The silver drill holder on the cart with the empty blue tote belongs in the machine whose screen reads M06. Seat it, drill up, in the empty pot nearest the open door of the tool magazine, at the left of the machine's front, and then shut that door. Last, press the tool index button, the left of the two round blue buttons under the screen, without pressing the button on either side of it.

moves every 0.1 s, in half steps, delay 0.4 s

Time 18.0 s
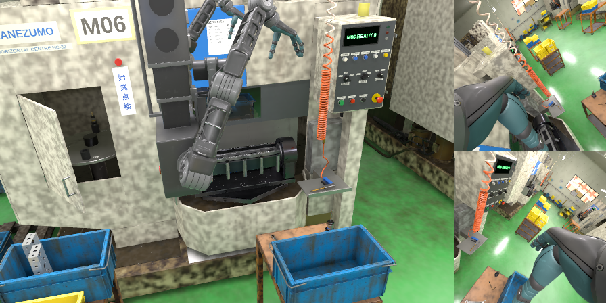C527 R555571596500600500598500519096t515488623i521606624m504606625r487607622e496586536 L515565690500600500402500481096t515512623i521394624m504394625r487393622e440589680

hold
B505500495
B516500481
B532500463
B546501447
B555503438
B557506435
B552508440
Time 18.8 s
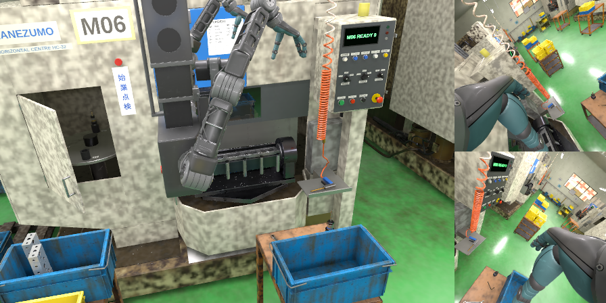C527 R560571593500600500599500515096t515488623i521606624m504606625r487607622e498586535 L523565689500600500401500485096t515512623i521394624m504394625r487393622e445589680

B541508451
B527506467
B511503485
hold
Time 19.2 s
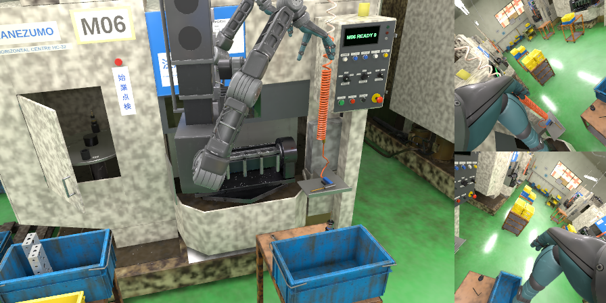C527 R584571577500600500600500497096t515488623i521606624m504606625r487607622e512586531 L565565678500600500400500503096t515512623i521394624m504394625r487393622e484589683

hold
hold
hold
hold
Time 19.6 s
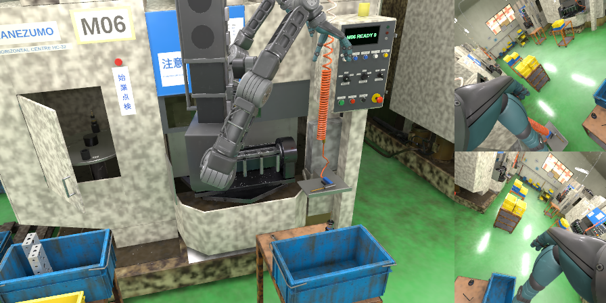C527 R593571569500600500599500489096t515488623i521606624m504606625r487607622e520586529 L583565671500600500401500511096t515512623i521394624m504394625r487393622e508589683

hold
R500510500e500510500 L500510500e500510500
R500526500e500526500 L500526500e500526500
R500544500e499538494 L500544500e499542502
R500552500e497540486 L500550500e496548507
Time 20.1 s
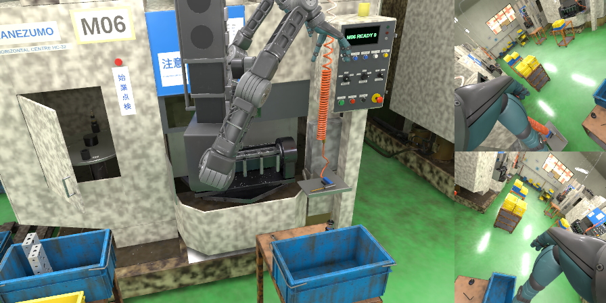C527 R593571569500600500599500489096t515488623i521606624m504606625r487607622e519586529 L582565671500600500401500511096t515512623i521394624m504394625r487393622e507589683

R500552500e496538484 L500552500e496548509
R498544500e498540492 L500546500e497544505
R500532500e503546514 L500532500e504536491
Re506536523 L500514500e509522485
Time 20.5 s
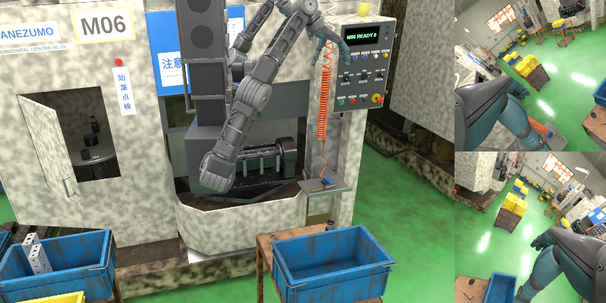C527 R593576569500600500599500489096t515488623i521606624m504606625r487607622e519590528 L582570671500600500401500511096t515512623i521394624m504394625r487393622e507594684

R500504500 Le506508490
hold
hold
hold
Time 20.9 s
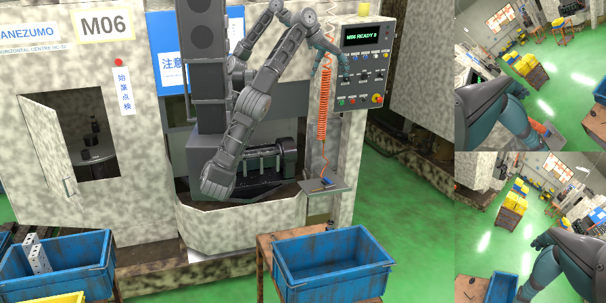C527 R593586569500600500599500489096t515488623i521606624m504606625r487607622e519599527 L582579671500600500401500511096t515512623i521394624m504394625r487393622e506603684

hold
Li501500500r500508501
Li502500500m501500500r500538496
Lm502500500r502563471
Li502500500r502555450
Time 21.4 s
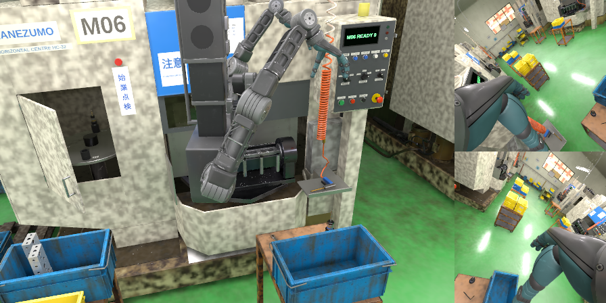C527 R593586569500600500599500489096t515488623i521606624m504606625r487607622e519601529 L582580671500600500401500511096t515512623i521394624m504394625r487393622e507604683

Lr503529453
Lr501505472
hold
Lr500499495
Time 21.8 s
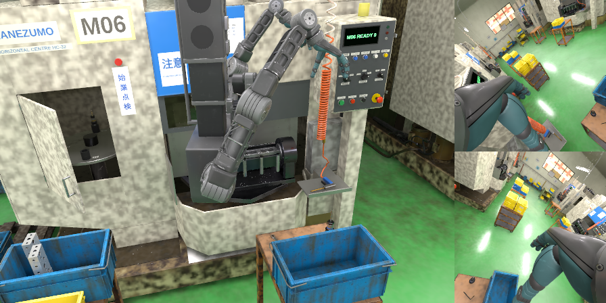C527 R593586569500600500599500489096t515488623i521606624m504606625r487607622e519601529 L582580671500600500401500511096t515512623i523394624m505394625r488446607e507604683

R504498491501500498500 L505512495t500489501i500515501m500512500
R512494474504498491500 L512536489499498502500t500488501
R522490454506496484500e492488418 L522564480495498503500t500487501i500513500m500512500
R526490438509494479500e491492397 L531584474493498504500t500495500i500503500
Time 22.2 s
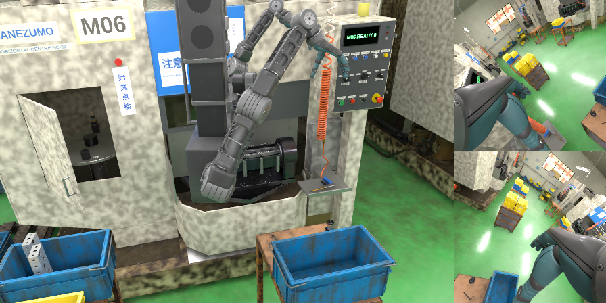C527 R593586569500600500599500489096t515488623i521606624m504606625r487607622e519601529 L582580671500600500401500511096t515512623i524395624m506394625r490460568e507604683

R530490429510494475500e493502388 L536594469489498505500t500494500i500502500m500505500
R531488424510494473500e492508391 L539600466484498504500t500498500i500501500m500501500
R532490422510494473500e489512398 L538602464480500501500t500492501i500505500m500503500r500500499
R534492420510494473500e485518405 L537604466475500500500t500498500i500501500m500503500r500501500
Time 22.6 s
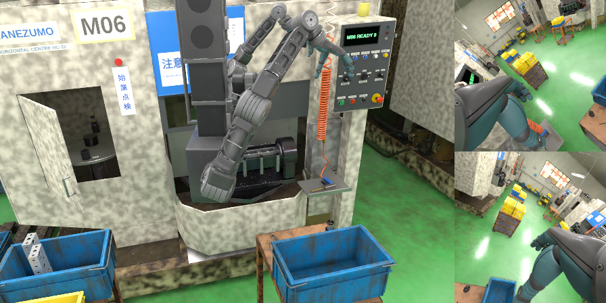C527 R596585563508600503599492491096t515488623i521606624m504606625r487607622e518599520 L585589668498600498400499510076t515499624i524410625m506407625r490459566e506607688

R532494420512494472500e482524410 L535604467473500500500t500492500i500503500m500504500r500500499
R530496422512494472500 L534606469469500499500t500502500i500499500m501500500r500500501
R528498423510496473500 L530608470467498498500t500502500i500499500m501500500
R528500423510496473500 L524610473467496498500
